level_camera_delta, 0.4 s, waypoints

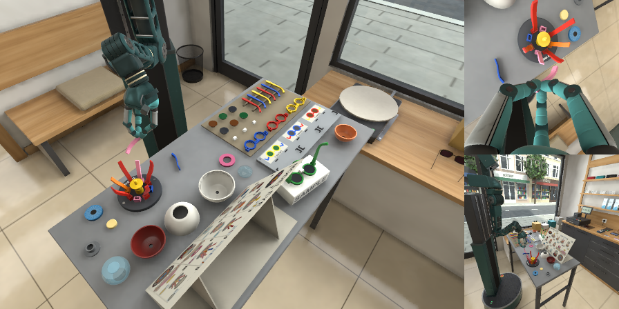R -279 588 598, -22 93 -29, -96 -17 21, 0, tips 0 -9 152, 5 3 151, -9 5 152. Base. Camera 759, 1 75 66, 100 -1 0

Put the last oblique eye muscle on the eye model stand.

R500500500501499501499t499507496i499499500m508492494 B512499387
